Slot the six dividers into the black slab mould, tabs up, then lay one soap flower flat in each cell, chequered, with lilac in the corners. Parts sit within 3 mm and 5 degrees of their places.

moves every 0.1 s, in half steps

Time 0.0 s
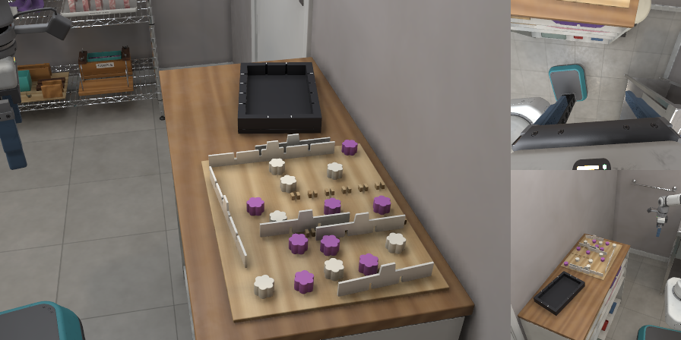C535 R418604420500600500535500406110e354508476

hold
B503500499
B510500495
B520500490
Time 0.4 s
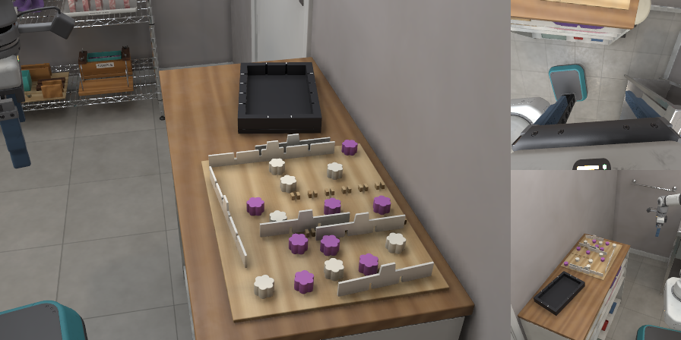C535 R420604420500600500535500406110e355508476

B529499482
B538499475
B545499471
R500500500 B549499467
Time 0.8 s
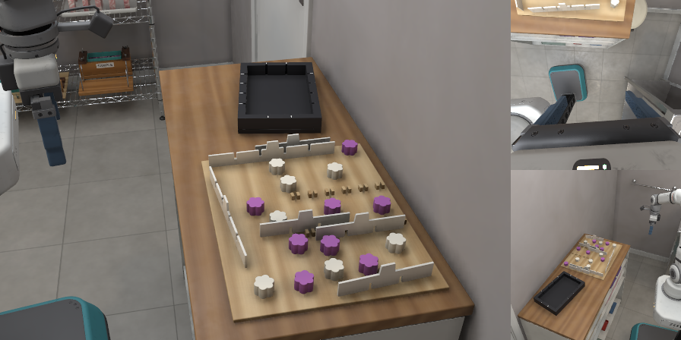C535 R433604421500600500530500405110e369508480

B551499465
B551498464
B548498464
B543497467
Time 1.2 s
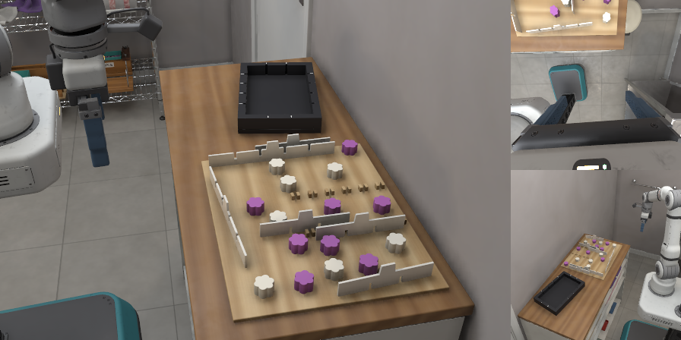C535 R447604421500600500524500403110e388508484

B536497472
B527496479
B517496488
hold
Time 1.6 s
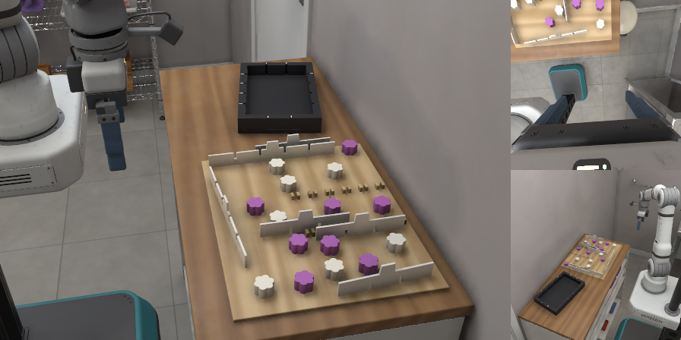C535 R452604419500600500518500402110e398508485

hold
hold
hold
R502500501500500500460 B500500500
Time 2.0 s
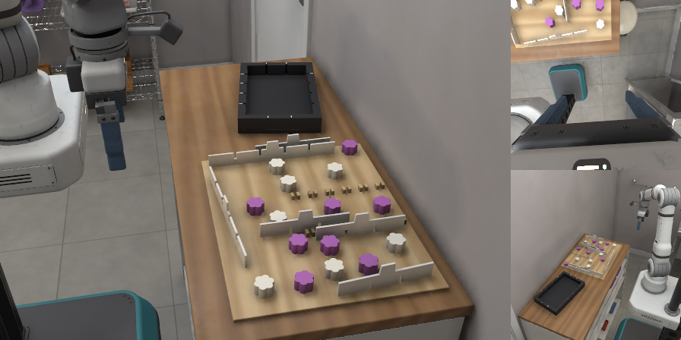C535 R452604419500600500518500402110e399508485

R502502504500502500460
R506506510500504500460
R517516523500512500460
R526526535500522500460
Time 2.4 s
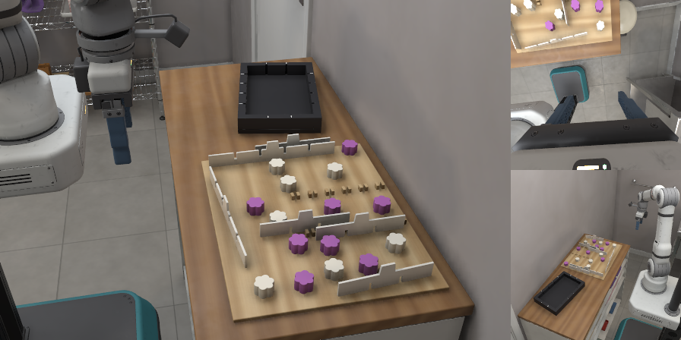C535 R454606421500600500514500401083e399508486

R532532546500530500460
R534536549500536500460
R533538551500538500460
R533540551500538500466
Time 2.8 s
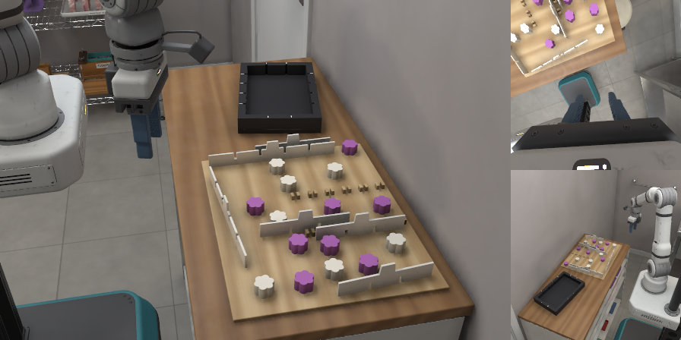C535 R461614432500600500487500401042e402508487

R534540549501538498500
R534540549501540498500
R532542548500540500500
R532544548500538500500
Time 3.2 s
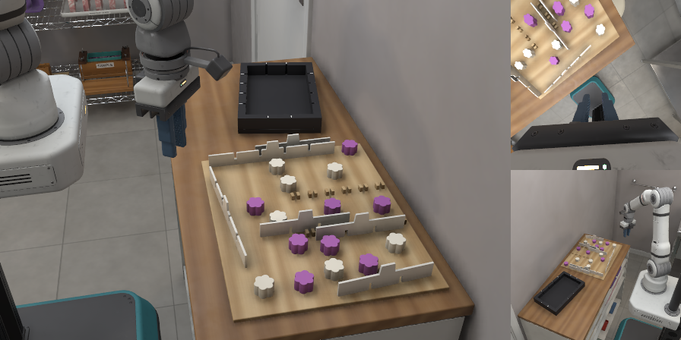C535 R468623442500600499460499409022e407509487

R532546546500538500500
R530546545501538498500
R528548544501538498500
R529550542501538498500
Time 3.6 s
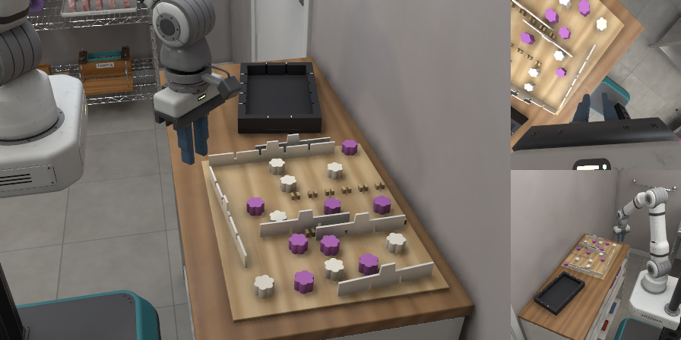C535 R474631450500600500439500421022e414511486

R530552540500540500500
R528554539500540500500
R525556537500538500500
R521558535501538498500
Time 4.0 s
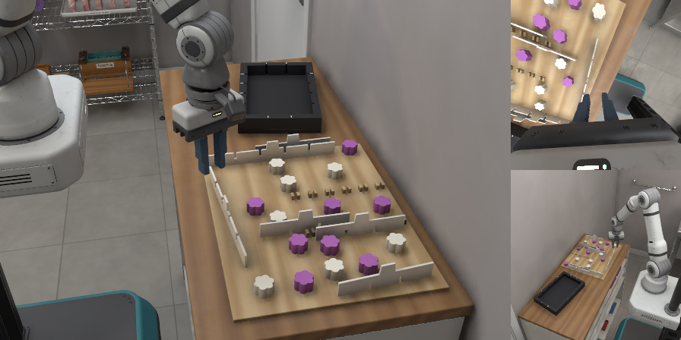C535 R481644459499600500417499444022e424515486

R520562530501538498500
R519562527500538500500
R515560522500534500500
R511554518501528498500
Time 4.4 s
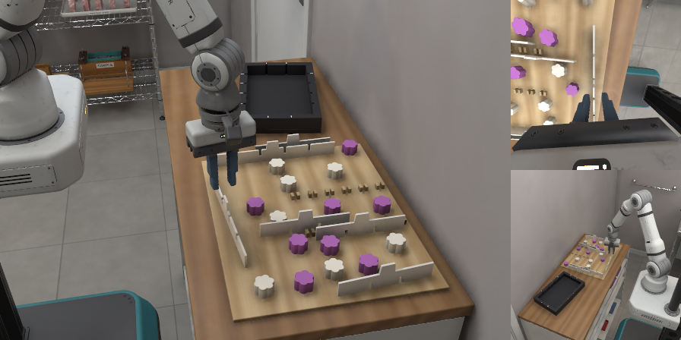C535 R484657465499600500406499467022e434521484

R506538510501518498500
R504522505
R502508501500502500500
hold
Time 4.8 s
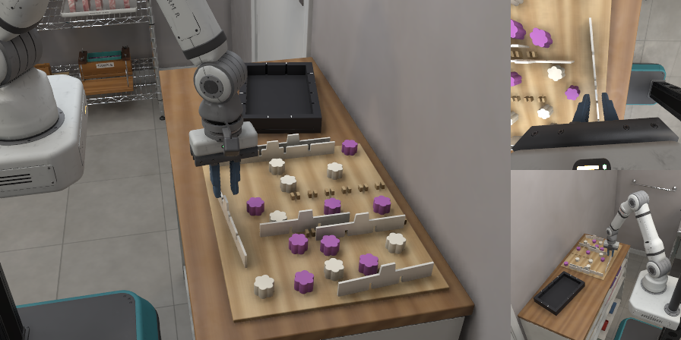C535 R485661466500600500404500472022e439524484

hold
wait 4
R500504500
R499510502
R499522502500502500500
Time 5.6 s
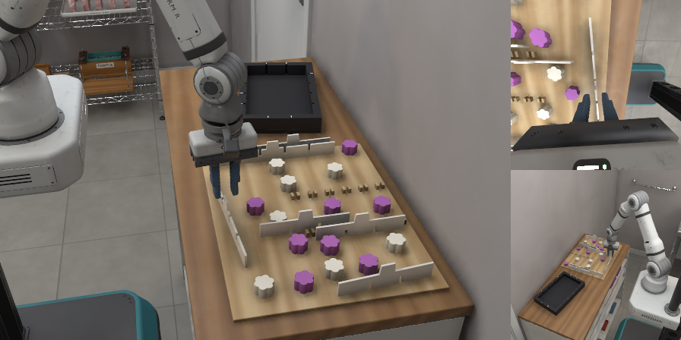C535 R485662466500600500404500472022e439524483

R499532502
R500534500
R500530500
R500520500
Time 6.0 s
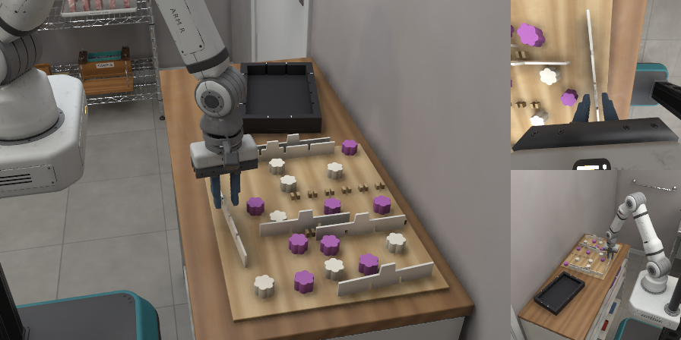C535 R485669466500600500404500473022e443528482

R500512500
hold
hold
hold
R500500500500500500478
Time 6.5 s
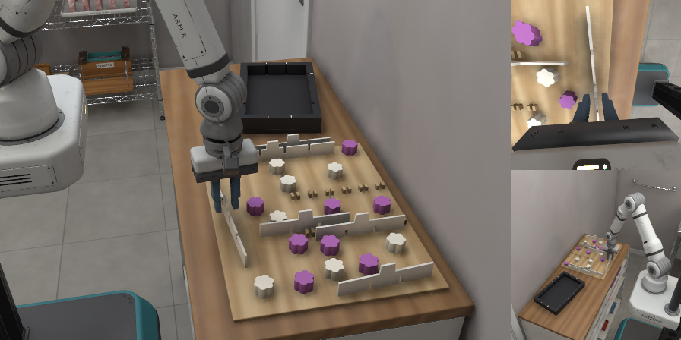C535 R485670466500600500404500473022e445529481

hold
hold
hold
hold
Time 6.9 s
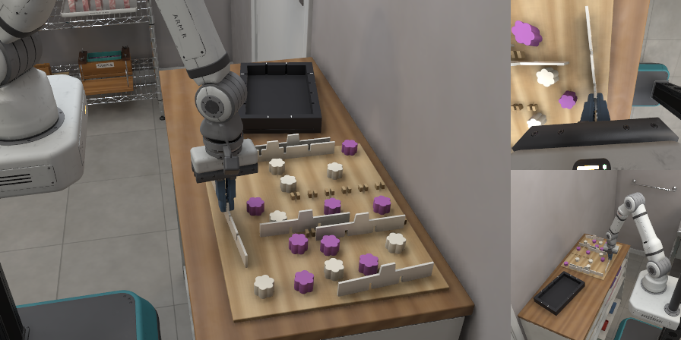C535 R485670466500600500404500473004e445529481

hold
R500498500
R500494500
R498484499
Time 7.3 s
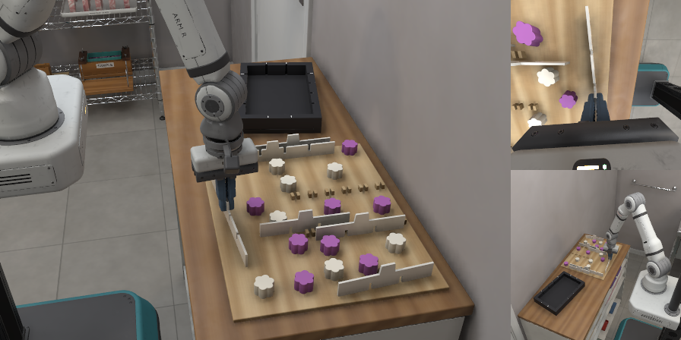C535 R485670466500600500404500473003e444529481

R497470501
R499454502
R500438500500502500500
R505430512
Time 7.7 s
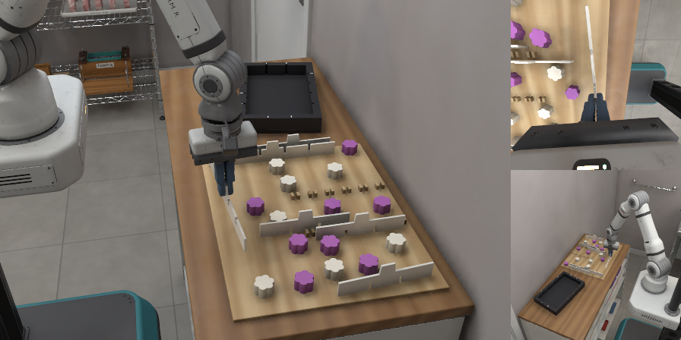C535 R485659466500600500404500474003e438524484

R512430536500504500500
R519446568500504500500
R527468591502506501500
R530486605502508501500
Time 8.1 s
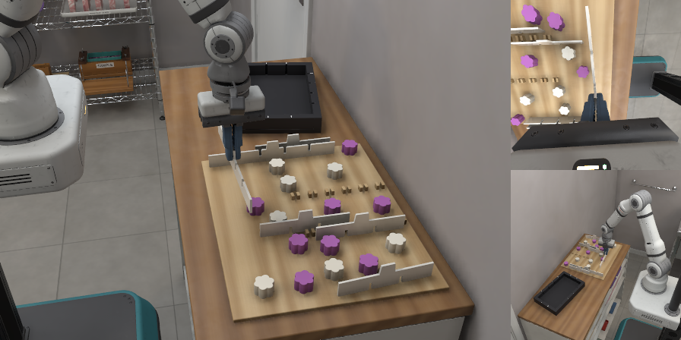C535 R489650481500600500403500477003e432518492

R535496609500508500500
R534500611500508500500
R532500610503508499500
R532500610503508499500
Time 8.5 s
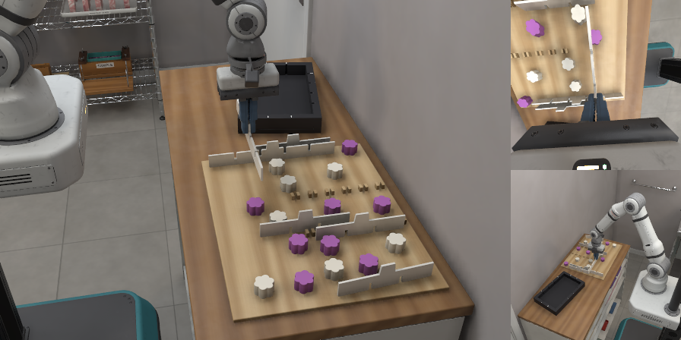C535 R496649503500600500401500483003e436519503

R532500610501508498500
R534500611500508500500
R532500610502506501500
R533500608502506501500
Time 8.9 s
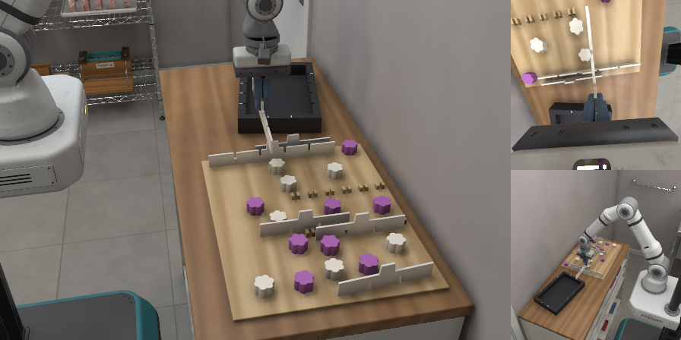C535 R503650526499600500401499488003e440523514

R533500608501508498500
R532500610501508498500
R532500610500508500500
R533498608502508501500
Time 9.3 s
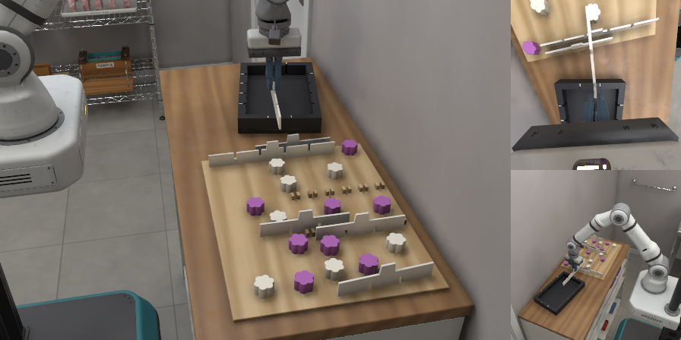C535 R510650549499600499400499494003e444528525

R533500608503508499500
R532502610501508498500
R532506610500508500500
R531514600500506500500
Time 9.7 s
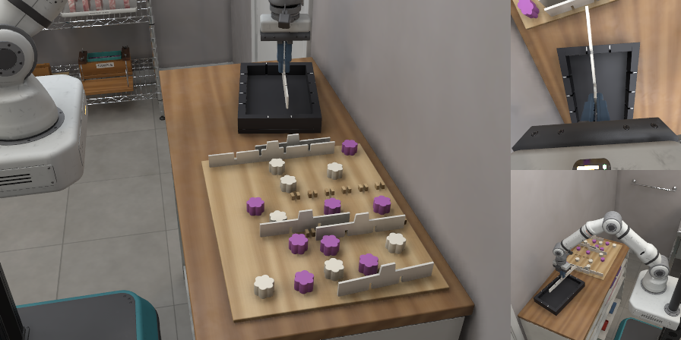C535 R517651572499600500400499500003e449536537

R526522584
R517524560501502498500
R507520532
R503512511
